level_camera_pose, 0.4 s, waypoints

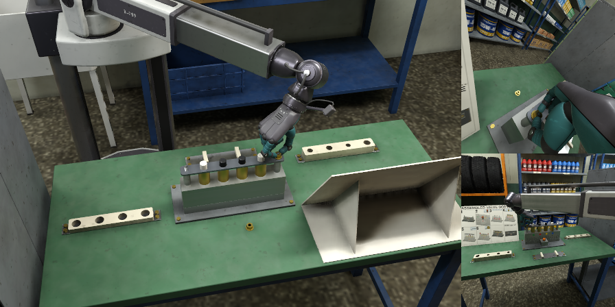R 111 867 933, 1 100 -2, -83 0 -56, 0, tips 18 35 104, 19 60 104, 7 32 71, -8 29 65, -17 31 56. Base. Camera 1014, -1 68 74, 100 1 0
R528717483501600498417500444000t500500500i500500500m500500500r500500500l500500500 B500500500

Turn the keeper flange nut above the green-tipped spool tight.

R528717483501600499442500419000t500499501i500501500m500500501
